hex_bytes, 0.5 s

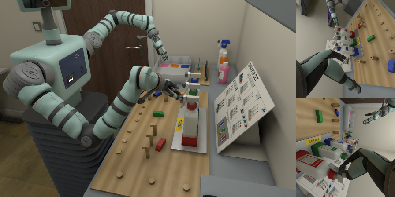R 103 400 657, 74 66 -13, 18 -1 98, 6, tips 12 25 104, 13 50 105, 5 38 53. L 60 377 1080, 32 94 12, -36 0 93, 81, tips 13 11 103, 19 -87 105, 5 -89 105. Base. Camera 647, -3 52 85, 100 5 0

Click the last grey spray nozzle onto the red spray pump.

800800800800800800E3B7DE6F185C7D490F86880080080098669893187D7E392C62B8086DF8168048F480E7FE8FF802800800800
